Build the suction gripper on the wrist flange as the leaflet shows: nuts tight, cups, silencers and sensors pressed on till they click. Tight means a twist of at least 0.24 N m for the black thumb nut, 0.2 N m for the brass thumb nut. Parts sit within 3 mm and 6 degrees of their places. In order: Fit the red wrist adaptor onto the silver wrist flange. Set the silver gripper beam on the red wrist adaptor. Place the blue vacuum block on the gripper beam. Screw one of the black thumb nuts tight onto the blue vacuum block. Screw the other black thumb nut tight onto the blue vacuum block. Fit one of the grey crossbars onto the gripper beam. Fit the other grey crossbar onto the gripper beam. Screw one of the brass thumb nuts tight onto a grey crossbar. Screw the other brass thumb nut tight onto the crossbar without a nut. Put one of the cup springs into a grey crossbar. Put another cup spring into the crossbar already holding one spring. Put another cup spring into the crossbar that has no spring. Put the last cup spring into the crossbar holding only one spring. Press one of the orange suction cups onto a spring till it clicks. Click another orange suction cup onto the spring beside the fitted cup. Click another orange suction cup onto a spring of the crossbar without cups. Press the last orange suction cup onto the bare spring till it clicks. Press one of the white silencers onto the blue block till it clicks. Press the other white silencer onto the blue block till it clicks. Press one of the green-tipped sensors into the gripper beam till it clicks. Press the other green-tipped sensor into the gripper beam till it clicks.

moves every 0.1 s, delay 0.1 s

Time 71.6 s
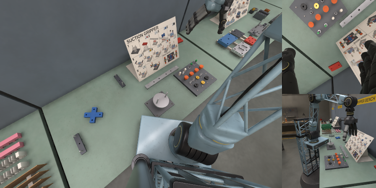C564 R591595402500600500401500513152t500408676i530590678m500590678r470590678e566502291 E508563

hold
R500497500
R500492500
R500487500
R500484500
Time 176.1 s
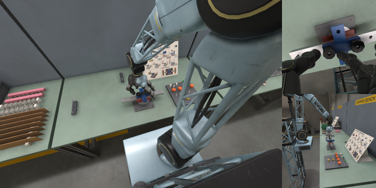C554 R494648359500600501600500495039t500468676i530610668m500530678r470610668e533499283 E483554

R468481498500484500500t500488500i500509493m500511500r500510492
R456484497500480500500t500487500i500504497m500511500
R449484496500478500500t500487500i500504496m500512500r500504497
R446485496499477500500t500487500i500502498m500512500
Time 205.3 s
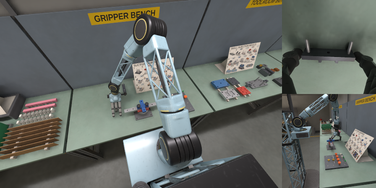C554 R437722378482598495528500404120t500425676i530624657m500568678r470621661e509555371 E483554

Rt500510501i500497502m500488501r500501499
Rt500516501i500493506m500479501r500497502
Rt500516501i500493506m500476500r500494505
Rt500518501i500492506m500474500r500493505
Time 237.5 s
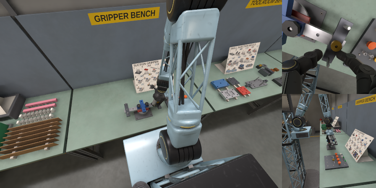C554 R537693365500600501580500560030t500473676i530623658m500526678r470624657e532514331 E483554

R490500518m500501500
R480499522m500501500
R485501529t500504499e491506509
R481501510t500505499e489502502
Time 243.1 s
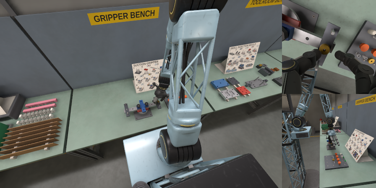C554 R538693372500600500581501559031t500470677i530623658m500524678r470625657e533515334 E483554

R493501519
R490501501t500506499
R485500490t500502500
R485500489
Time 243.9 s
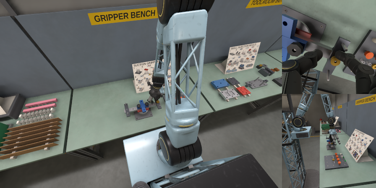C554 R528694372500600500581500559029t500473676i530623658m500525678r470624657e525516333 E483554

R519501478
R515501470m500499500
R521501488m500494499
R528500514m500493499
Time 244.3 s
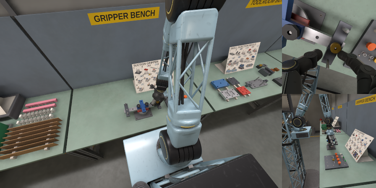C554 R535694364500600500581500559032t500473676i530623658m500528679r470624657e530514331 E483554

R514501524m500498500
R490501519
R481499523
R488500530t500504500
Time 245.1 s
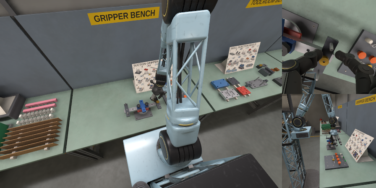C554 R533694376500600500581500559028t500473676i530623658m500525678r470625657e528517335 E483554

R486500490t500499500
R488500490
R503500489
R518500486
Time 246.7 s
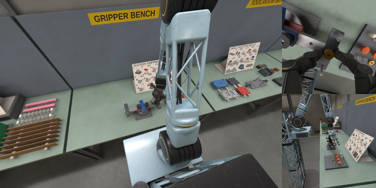C554 R535694371502600502581497559027t500472676i530623658m500522679r470625657e527515333 E483554

Rt500507498i500499500m500489496r500497502
R500500499t500515495i500497503m500477490r500493506
Rt500522491i500494505m500466483r500492506
Rt500521492i500493505m500465482r500492506
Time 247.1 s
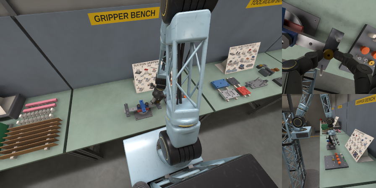C554 R535695371502600502581497559020t500476674i530619662m500520677r470620661e527515333 E483554

Rt500521492i500492506m500465482r500492506
R500499499500502500500i500492506r500492505
R500500499500509500500i500492505m500464482r500492505
R500500499500518500500i500495503r500492505
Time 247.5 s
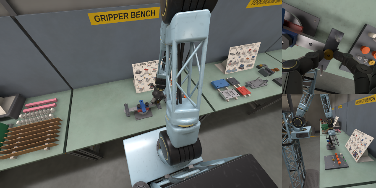C554 R535695371503600502582497557019t500477674i530611668m500519677r470610668e527516333 E483554

R500499499500523500500r500492504
R499499499500524500500i500495503m500465482r500492504
R499500499500525500500r500493504
R499500499499525500500e490502500
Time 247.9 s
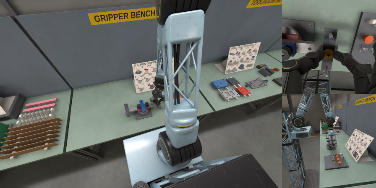C554 R535695371503600502596497528017t500478674i530604672m500519677r470600673e523516333 E483554

R499500499499525500500r500495503
R499500499500524500500
R499500499500516500500
hold
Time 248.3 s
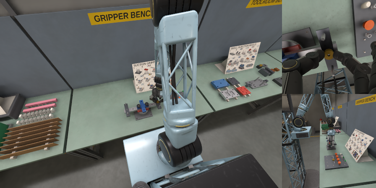C554 R535694370503600500600497495018t500478674i530602674m500519677r470595676e519517333 E483554

hold
R500500500500500500500
hold
hold
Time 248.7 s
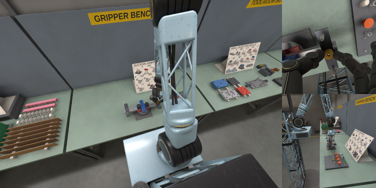C554 R535694370503600500600497494018t500478674i530602674m500519677r470595676e519517333 E483554

hold
R500500500500500500500
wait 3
Rt500519492i500499500m500467483
R500500500500502500500t500509497m500483494
R499500499500503500500t500499500i500501500m500499500
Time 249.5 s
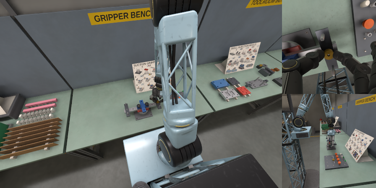C554 R535694371503600500600497495018t500478674i530601674m500519677r470595676e519517333 E483554

Rm500501500
hold
Rt500499500m500499499
Rt500498500i500499500m500500499
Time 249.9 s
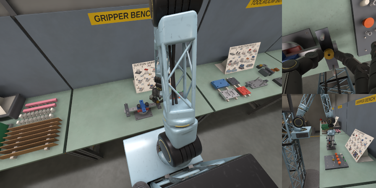C554 R535694370503600500600497493022t500476674i530602674m500522678r470595676e519517333 E483554

Rt500496500m500502499
hold
R500499500t500499500
Rt500501500
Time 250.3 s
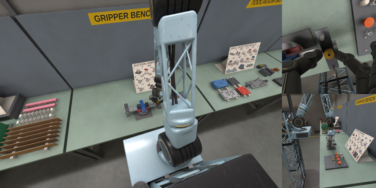C554 R535694370503600500600497493027t500473675i530601674m500523677r470595676e519517333 E483554

R501492500t500500501i500511493m500503501r500514492
R502482500t500497501i500519487r500526484
R508478501500503500500t500498501i500517488r500521487
R516483503500509500500i500512490r500515489
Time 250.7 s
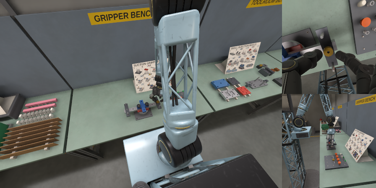C554 R536689370503600500600497492030t500472675i530615665m500526678r470613666e518515329 E483554

R527495506500517500500i500508493r500509493
R536507508500525500500r500506495
R542516508500530500500
R546520509500531500500
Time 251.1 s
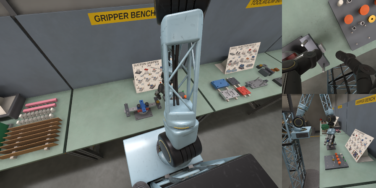C554 R548689373502600499594497465031t500471676i530624657m500526678r470624657e521514329 E483554

R547521509500531500500
R548521509500531500500
R548521509501531500500
R548521509501531500500
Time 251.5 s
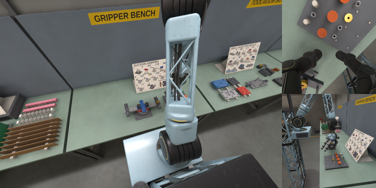C554 R568698377501600498568498427031t500471676i530625657m500526678r470625657e529522344 E483554

R546520508501530500500
R542518508501530500500
R533518506501523499500
R521520503500512499500
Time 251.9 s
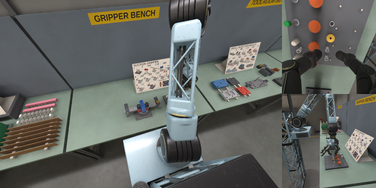C554 R586706380500600498531499405031t500471676i530625657m500526678r470625657e540532356 E483554

R510516502500504499500
hold
hold
hold
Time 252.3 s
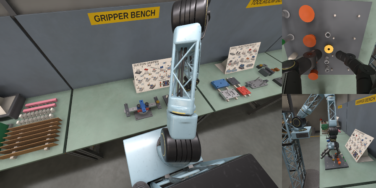C554 R590711381500600498524498403031t500471676i530625657m500526678r470625657e544538362 E483554

R500502500
R500511500
R500519499t500501500m500499500
R500520499t500505500m500496500
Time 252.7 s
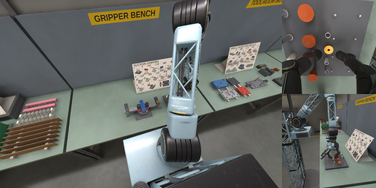C554 R590714381501600498525498403031t500471676i530625657m500526678r470625657e545538363 E483554

R500514500
Rt500504500m500496500
R500501500t500504500m500496500
Rt500499500m500499500
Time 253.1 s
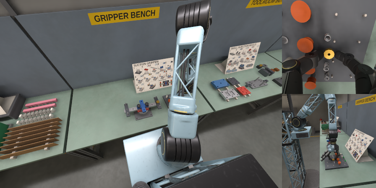C554 R590719381501600498524498403024t500476676i530625657m500523678r470625657e550542366 E483554

Rt500503499i500498502m500495498r500498502
Rt500506498i500493506m500489496r500493506
R500499500t500509497m500486495r500493506
R499488500i500492506m500488496r500492506
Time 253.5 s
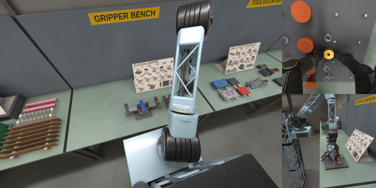C554 R590719381501600499525499403021t500476675i530621660m500520677r470621660e550542365 E483554

R496476501t500510497i500492506m500488496r500492506
R489471504500497500500i500492506r500492506
R484475506500492500500i500492505r500492505
R481484508499480500500i500492505r500492505
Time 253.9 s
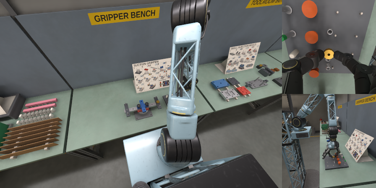C554 R587710382501600499527499404019t500478675i530612667m500520677r470611667e543537361 E483554

R479490508499469500500i500492505m500487495r500492505
R473493510500464500500i500492505r500492505
R468494513500463500500i500492504r500493504
R465494513500463500500
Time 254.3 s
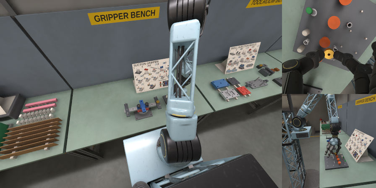C554 R577705386501600499566498424019t500478675i530602673m500520677r470602673e538532356 E483554

R464494514500463500500
R464493514500463501500i500496501m500487496r500498501
R465493514500464501500
R465493514500464501500
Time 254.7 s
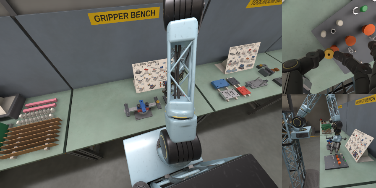C554 R562703391502600500595498470019t500478675i530595676m500520677r470598675e532529353 E483554

R465494513500463500500
R466494511500463500500
R465494510500464500500
R466493508500464501500
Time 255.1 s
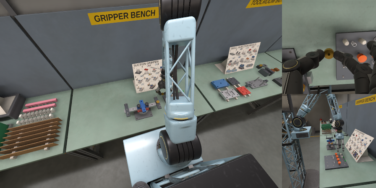C554 R548700396502600500597498523019t500478675i530594676m500520678r470598676e528527350 E483554

R467493506500463501500
R468493503500463500500
R468494501500464500500
R468494499500464501500
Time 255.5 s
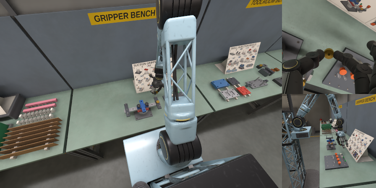C554 R534697399502600501572498570019t500478675i530594676m500520678r470598676e526525347 E483554

R469493497500463501500
R470493494500463500500
R469493492500463500500
R470494490500464501500
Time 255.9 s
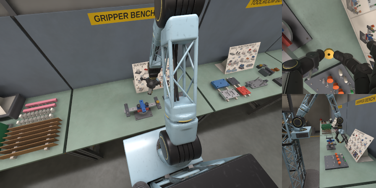C554 R521695397501600502525498597019t500478675i530594676m500520678r470598676e525523344 E483554

R472494488500464501500
R473494485500464500500
R472493482499463500500
R472493481499463500500
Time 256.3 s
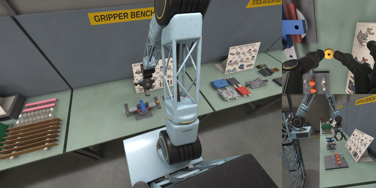C554 R509692391500600502473498596019t500478675i530594676m500520678r470598676e525520340 E483554

R474493479500463500500
R474494476500464501500
R473494474499464501500
R475494473499464500500
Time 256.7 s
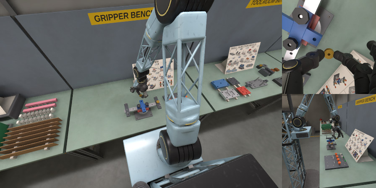C554 R498689382499600502427498568019t500478675i530594676m500520678r470598676e526517336 E483554

R475493473500463500500
R474494472500463500500
R475494472499464500500
R475494472499464500500
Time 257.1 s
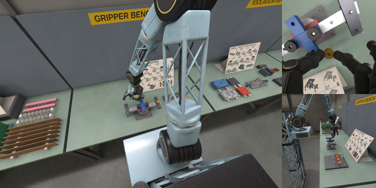C554 R487687371498600501402498521019t500478675i530594676m500520678r470598676e526515332 E483554

R475493472499463501500
R475494473500463501500e504499499
R477495475500464500500
R481499479499469500500
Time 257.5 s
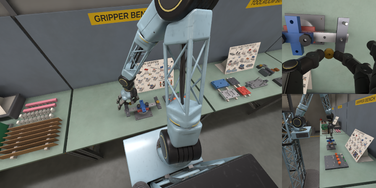C554 R476684359498600500405498467019t500478675i530594676m500520678r470598676e526514330 E483554

R485504484499475500500
R490513489499486501500
R493520493500495501500
R496515496
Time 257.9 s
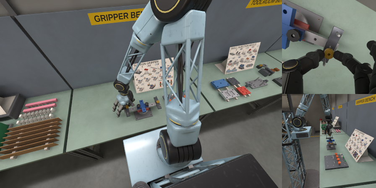C554 R470687353498600499420498441019t500478675i530594676m500520678r470598676e524516332 E483554

hold
hold
R502500500
hold
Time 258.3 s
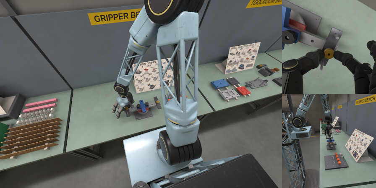C554 R470690352498600499420498441019t500478675i530594676m500520678r470598676e520517334 E483554

R500501501499500499500
R500502501498500499500
R500504501
R500505500
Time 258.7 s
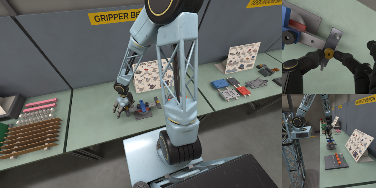C554 R470691352499600498419498441019t500478675i530594676m500520678r470598676e521518336 E483554

R500505500
R500505500
R500505500
R500504500
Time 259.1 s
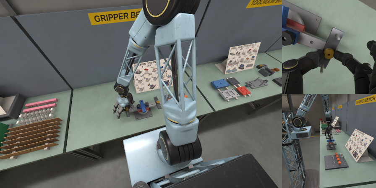C554 R470693352499600498420498441019t500478675i530594676m500520678r470598676e519520338 E483554

R500499500
R500499500
hold
hold
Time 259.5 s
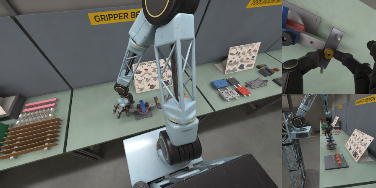C554 R470693353499600498420498441019t500478675i530594676m500520678r470598676e519520338 E483554

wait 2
R497501496501500499500t500507498m500489496r500499500
R494502492502499499500t500503499m500495498
R495501481502499499500t500501500m500501500r500501500
R502501475501500500500t500502499r500501500
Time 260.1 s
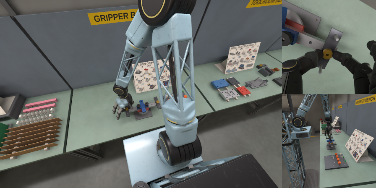C554 R469693351500600500420500440021t500473676i530594676m500517676r470596676e516519336 E483554

R516501490m500505501
R527501514t500505499
R513500523t500500499i500509496m500504501r500507496
R490500519t500498500i500519490m500504500r500515491
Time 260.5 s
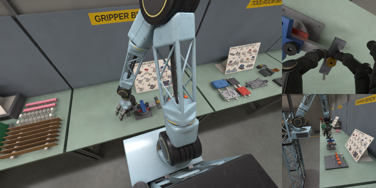C554 R476694350500600500420500441023t500475676i530594676m500521677r470598676e517517333 E483554

R480500522i500519489m500502500r500515491
R484500527r500512492
R481500509m500494499
R472499485i500502499
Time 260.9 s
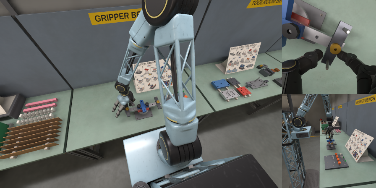C554 R470694358500600500420500440031t500474675i530614665m500528678r470614666e519520338 E483554

R485499476i500505497r500505496
R510500481i500507495m500501500r500506495
R521500477m500501500
R516500471t500505499r500503497
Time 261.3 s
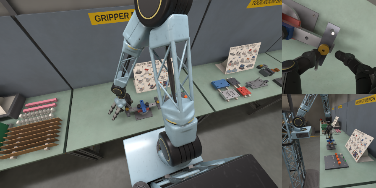C555 R468694351500600500420500440033t500468677i530620661m500525678r470620661e514520335 E483554

R518500491t500506499
R527500515t500507499
R515500523t500503500i500501499r500501499
R491500518t500501500i500502498r500502499
